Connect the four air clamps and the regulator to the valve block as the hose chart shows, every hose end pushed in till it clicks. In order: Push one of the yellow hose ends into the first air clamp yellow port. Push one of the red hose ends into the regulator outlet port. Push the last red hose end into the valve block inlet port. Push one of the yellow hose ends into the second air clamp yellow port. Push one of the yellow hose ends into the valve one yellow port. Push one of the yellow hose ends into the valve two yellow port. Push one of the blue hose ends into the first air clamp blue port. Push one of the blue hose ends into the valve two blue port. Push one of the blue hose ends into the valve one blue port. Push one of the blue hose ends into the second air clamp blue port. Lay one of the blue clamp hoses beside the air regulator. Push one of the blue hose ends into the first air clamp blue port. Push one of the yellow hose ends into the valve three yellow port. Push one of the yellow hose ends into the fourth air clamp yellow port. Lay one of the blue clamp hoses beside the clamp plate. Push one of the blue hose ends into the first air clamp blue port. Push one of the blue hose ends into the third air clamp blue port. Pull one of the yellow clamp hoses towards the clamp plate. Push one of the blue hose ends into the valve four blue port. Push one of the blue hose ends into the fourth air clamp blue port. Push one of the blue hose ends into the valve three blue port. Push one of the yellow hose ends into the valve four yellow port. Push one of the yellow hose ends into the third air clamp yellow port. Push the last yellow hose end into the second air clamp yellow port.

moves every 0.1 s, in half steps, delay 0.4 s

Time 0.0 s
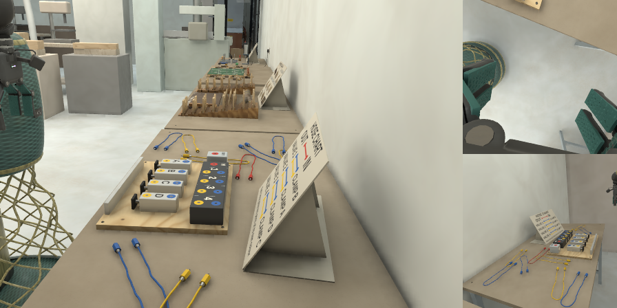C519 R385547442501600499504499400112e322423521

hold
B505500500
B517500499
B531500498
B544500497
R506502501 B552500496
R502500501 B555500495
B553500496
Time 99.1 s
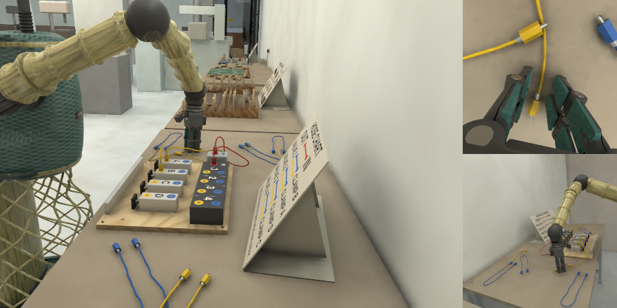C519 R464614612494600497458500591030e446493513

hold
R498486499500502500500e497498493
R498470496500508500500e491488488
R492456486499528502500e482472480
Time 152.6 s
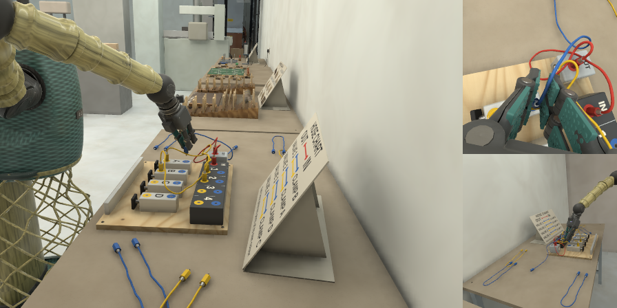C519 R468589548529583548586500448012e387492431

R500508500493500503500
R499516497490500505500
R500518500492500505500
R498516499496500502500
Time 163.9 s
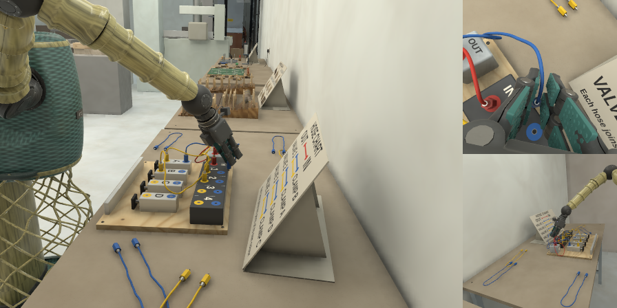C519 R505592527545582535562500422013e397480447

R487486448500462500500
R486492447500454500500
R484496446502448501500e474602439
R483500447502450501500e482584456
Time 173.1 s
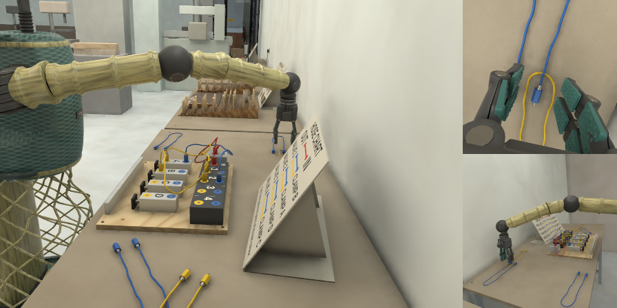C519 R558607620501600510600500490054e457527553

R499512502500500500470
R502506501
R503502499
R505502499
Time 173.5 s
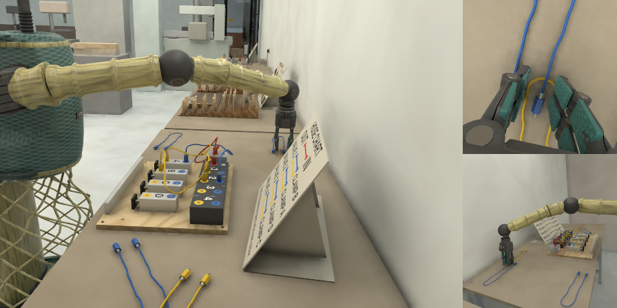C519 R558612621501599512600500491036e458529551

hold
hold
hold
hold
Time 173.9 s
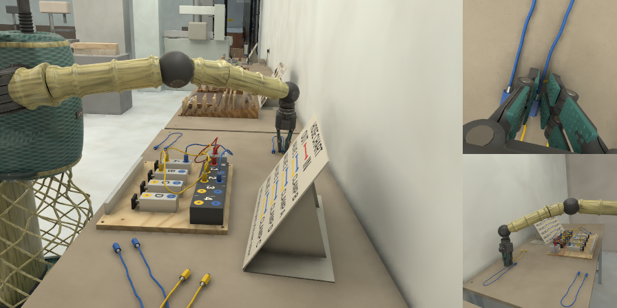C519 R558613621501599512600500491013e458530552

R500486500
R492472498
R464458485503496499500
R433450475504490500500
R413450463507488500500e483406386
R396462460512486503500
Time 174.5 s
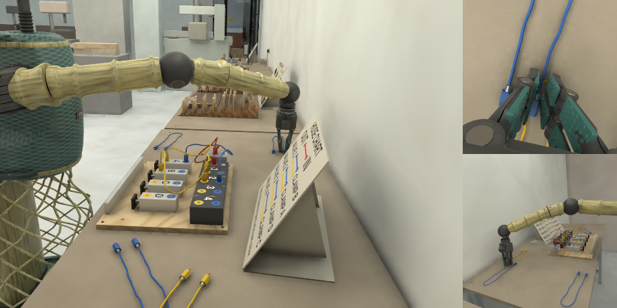C519 R558612621501599512600500491013e457528551

R384474455518484504500
R374482449524482503500
R367488445526480504500e460476339
R367492445529480506500e458502338
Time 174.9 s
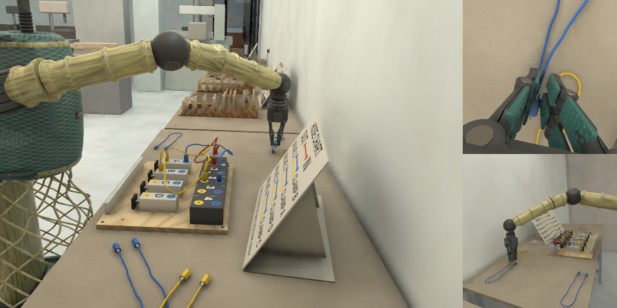C519 R546604616502599514600499496013e455513536

R369496446531480507500e455518344
R367496445530480509500e449530349
R367496445528480508500e446542359
R371500447527480509500e443554367
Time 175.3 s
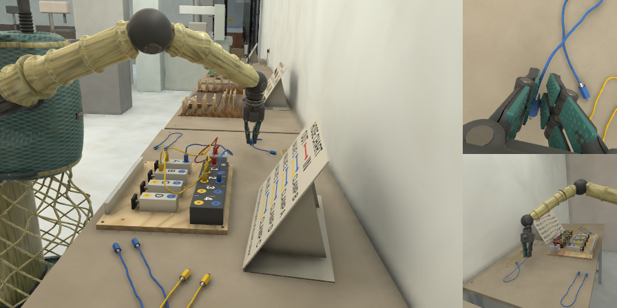C519 R516600604498595532599499511013e445501496

R379508449524482510500e446558385
R393522456519486507500e451552407
R414534461511492505500e460542431
R440540461507496504500
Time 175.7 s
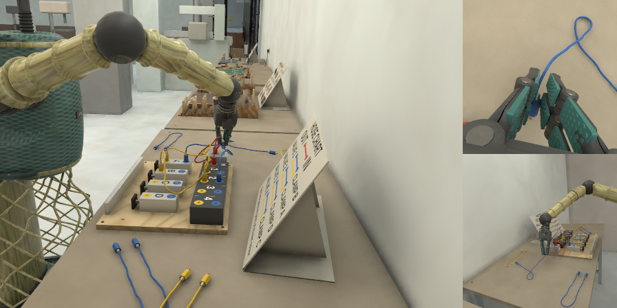C519 R492599594490587548597499522013e436505473

R469534458503500502500
R494516456499502502500
R507498462497500501500
R512486470494500499500
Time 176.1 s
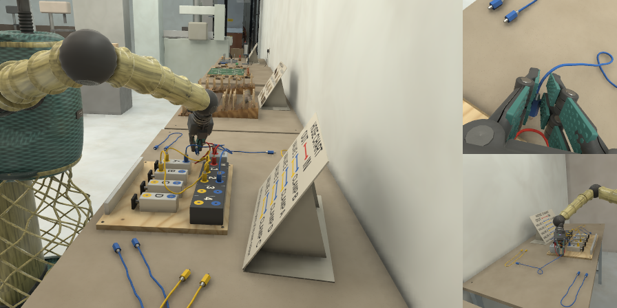C519 R467604583480580557595500533013e424516450

R511482471488500497500
R506484478489500498500
R504484486
R502474492494500499500
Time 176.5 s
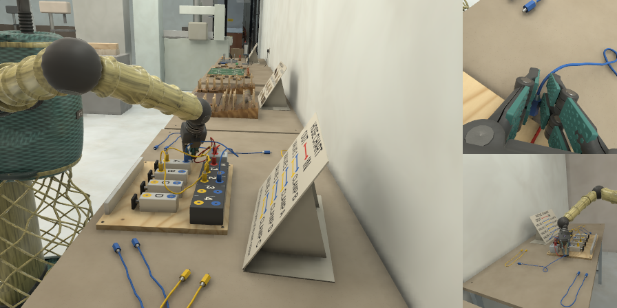C519 R466607576481579558595500532013e420518445

R506454490
R513422480e475474487
R520398468500502500500e462476474
R525386455500504500500e456472473
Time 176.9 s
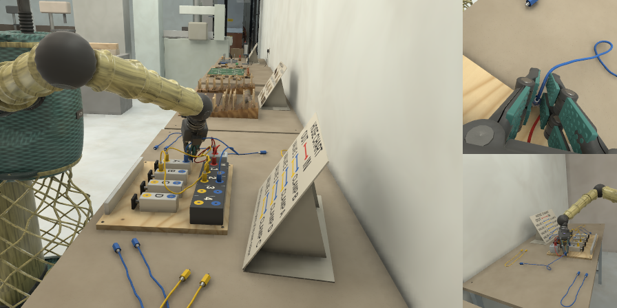C519 R467604572481582555595500532012e418514444

R531384446e456472476
R538392434499504502500e459482475
R546410420
R555438402500504500500
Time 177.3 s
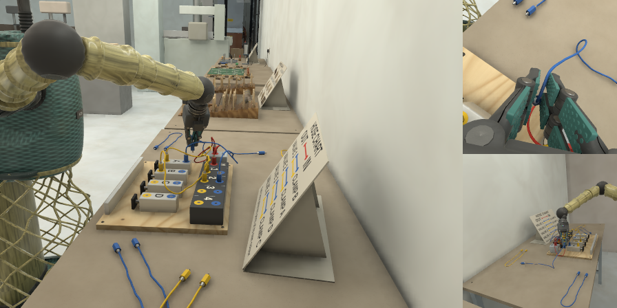C519 R470589567483583553595500531012e413509442

R561468392500504500500
R564496391500504500500
R557522403499504502500e492528483
R542548427e499536486
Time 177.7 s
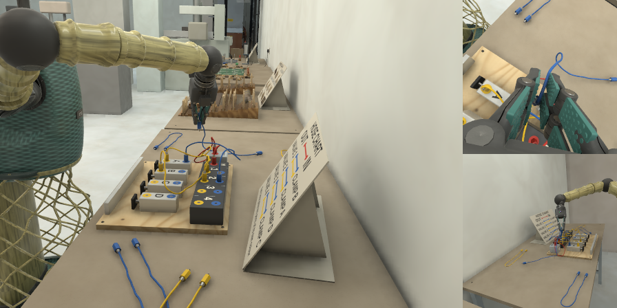C519 R479564550484583554596500528012e402505434

R530562451498502499500e504532490
R518566471
R510564483
R507560488500502500500
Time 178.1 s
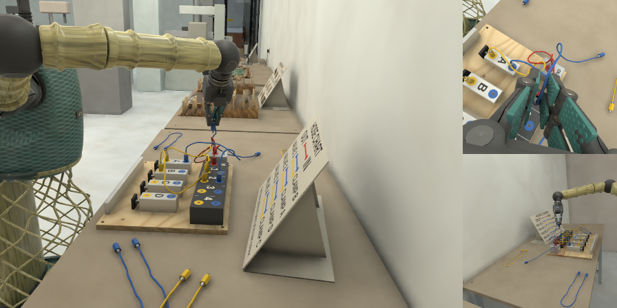C519 R490564530485582555597500525012e399509431

R506552490
R504538493
R502522497
hold
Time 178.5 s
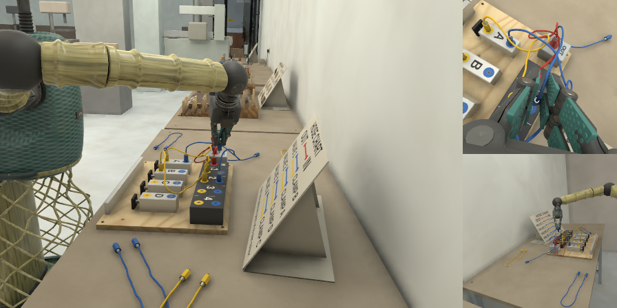C519 R495577522486583554597500525012e400515430

hold
hold
hold
hold
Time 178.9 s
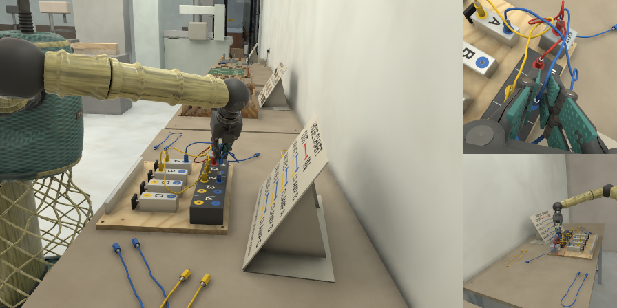C519 R496586520486582555597500524012e401518429

hold
R500500504
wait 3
R500504496503500499500
R501512491504500500500
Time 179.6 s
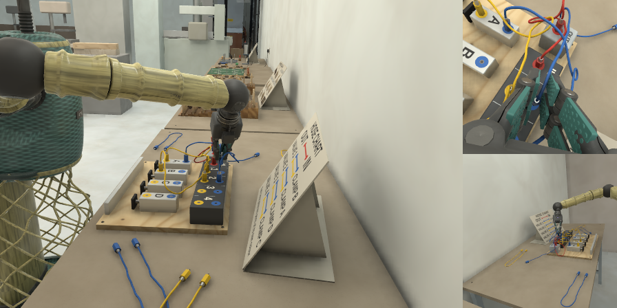C519 R496586520486583555597500524012e401517429

R501514491506500501500
R500514496
R500514500
R499514502
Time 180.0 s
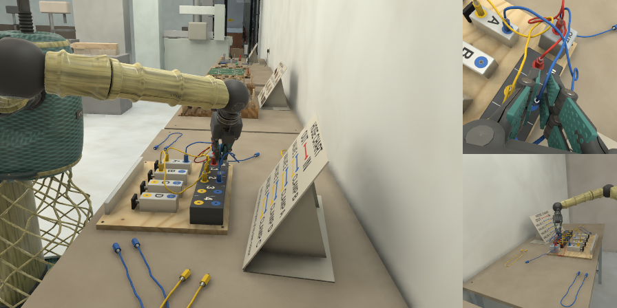C519 R496587520487582555597500524012e401518429

R500514504496500500500
R500518504494500499500
R500524504494500499500
R499526502
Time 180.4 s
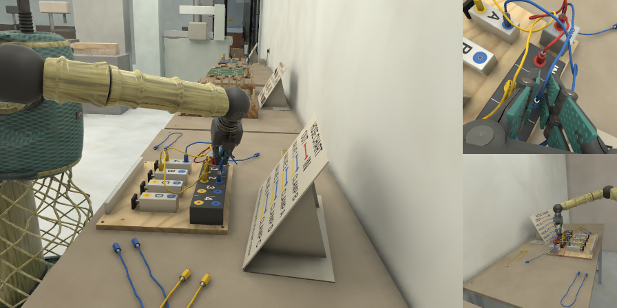C519 R496590519486581557597500524012e401520428

R499524497508500502500
R501514494516500505500
R500508496
R500502500497500501500e500502500
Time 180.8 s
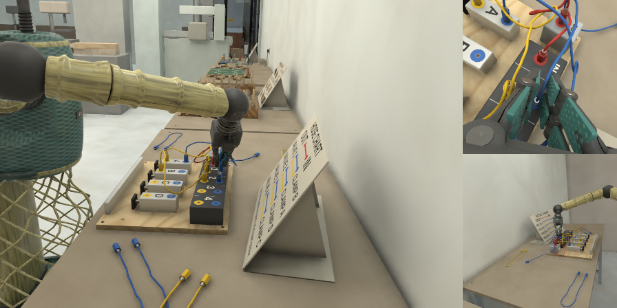C519 R496592519487583555597500524012e402519429

R498498503491500499500e500498500
R498494503
hold
hold
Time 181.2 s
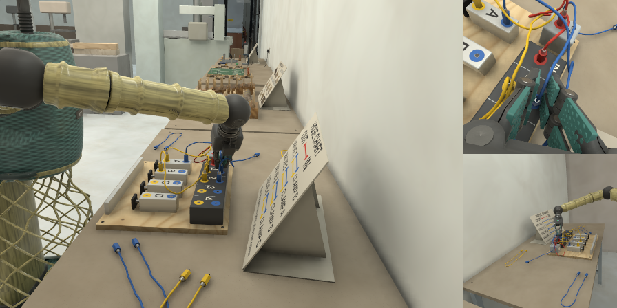C519 R497592518485578560597500524012e401522428

R498504499
R498514499
R498518499
hold
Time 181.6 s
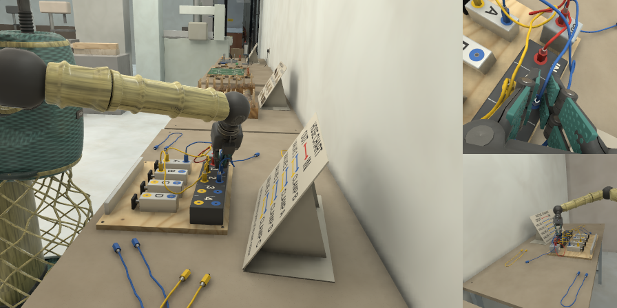C519 R496593519486581558597500524012e401522428

R500512500
R500504500499500502513
hold
R499500502
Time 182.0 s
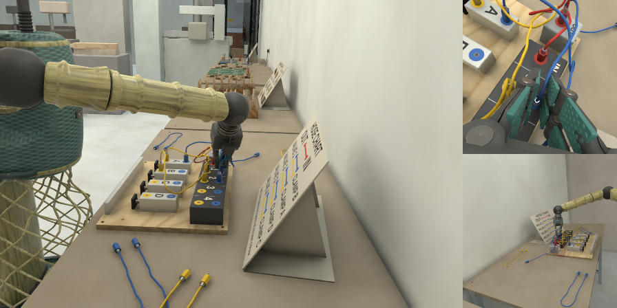C519 R496593519486581558597499524012e402522428

hold
R499494502500500500505
R502484492
R504468482498502499500
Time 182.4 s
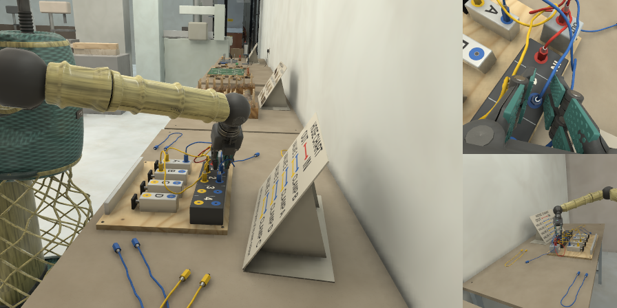C519 R497593518486581557597500524025e402522428

R511446474497512498500
R518434478494526499500
R524442507488544500500
R524460541483560501500
